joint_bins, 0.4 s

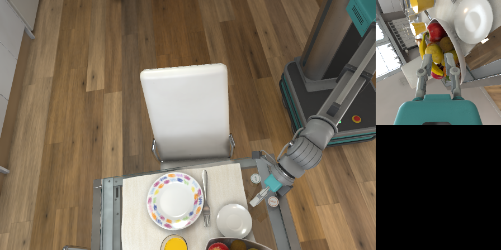R joints 46 173 173 -17 -37 -68, 711 -727 166, 43 -70 -58, -29 50 -82, 20. Torso joints 528. Camera 882 -871 1006, -47 -2 -88, 12 99 -9

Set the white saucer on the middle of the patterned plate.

128 128 128 128 128 128 72 96
